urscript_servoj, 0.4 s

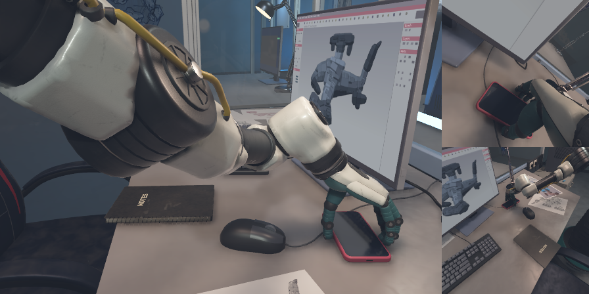R joints 36 36 29 -9 -61 82, 400 -701 14, 0 -1 -100, -15 -99 1, 80, tips 15 1 124, 21 103 125, 4 89 125, -13 88 122, -27 85 110. Torso joints 357. Camera -91 -410 342, 95 -12 -30, -13 -99 -3
servoj([0.6199, 0.6353, 0.5082, -0.1498, -1.0631, 1.4392])
rq_move(43)
set_thumb([0.015, 0.001, 0.124])
set_index([0.021, 0.103, 0.125])
set_middle([0.004, 0.089, 0.125])
set_ring([-0.013, 0.088, 0.122])
set_little([-0.027, 0.085, 0.110])
set_torso([0.357])

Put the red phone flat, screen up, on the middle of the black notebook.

servoj([0.6222, 0.6349, 0.5041, -0.1501, -1.0611, 1.4391])
rq_move(110)
set_thumb([0.017, 0.035, 0.122])
set_index([0.020, 0.086, 0.129])
set_middle([0.004, 0.078, 0.124])
set_ring([-0.012, 0.085, 0.122])
set_little([-0.027, 0.094, 0.108])
